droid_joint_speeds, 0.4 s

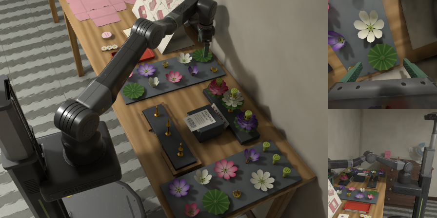R joints -35 82 10 0 89 48, 733 398 876, 0 0 -100, 22 98 0, 110. Torso joints 466. Base. Camera 65 -868 2060, 23 61 -76, 94 -34 0

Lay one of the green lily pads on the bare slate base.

[0.00, 0.03, 0.02, 0.00, -0.05, 0.00, 0.00, 0.000, 0.000, 0.000, 0.000]
